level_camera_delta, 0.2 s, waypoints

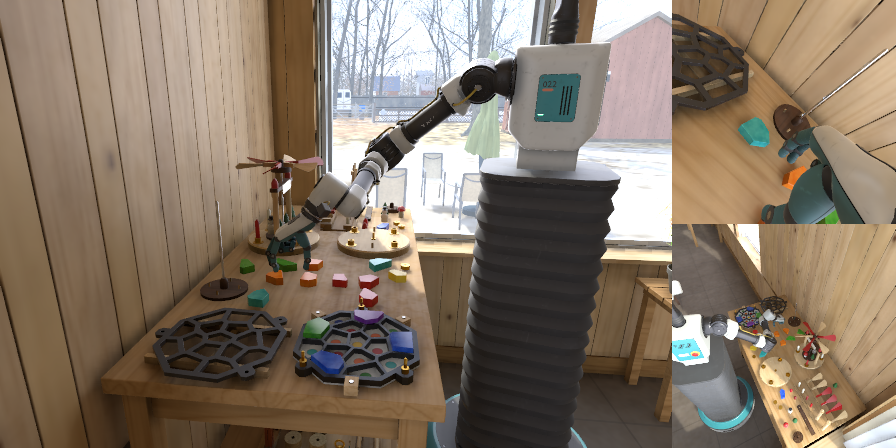R -118 415 1009, 0 100 0, -100 0 -6, 61, tips 15 8 125, 24 84 126, 6 85 125, -10 40 66, -21 39 59. Base. Camera 489, 0 29 96, 100 0 0

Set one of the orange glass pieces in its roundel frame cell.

R479509527500490500501t500500500i500500500m500500500r500500499l500500500 B500500500
